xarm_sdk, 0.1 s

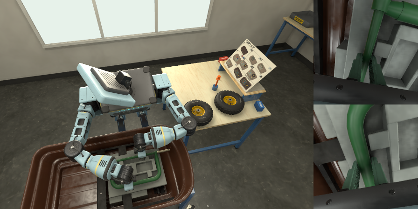R 582 -92 105, -1 1 -100, -100 4 1, 25. L 421 14 110, 0 0 -100, 100 -4 0, 15. Base. Camera 905 -11 1227, -62 16 -77, 25 97 0
right.set_servo_cartesian([581.5, -91.6, 104.7, 179.3, 0.5, -92.3])
right.set_gripper_position(190)
left.set_servo_cartesian([421.2, 14.0, 110.2, -179.7, 0.1, 87.9])
left.set_gripper_position(119)
base.move(0.0, 0.0, 0.0)

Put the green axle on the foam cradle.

right.set_servo_cartesian([580.4, -91.8, 95.8, 179.3, 0.4, -92.2])
right.set_gripper_position(0)
left.set_servo_cartesian([421.1, 14.0, 101.2, -179.8, 0.1, 88.3])
left.set_gripper_position(1)
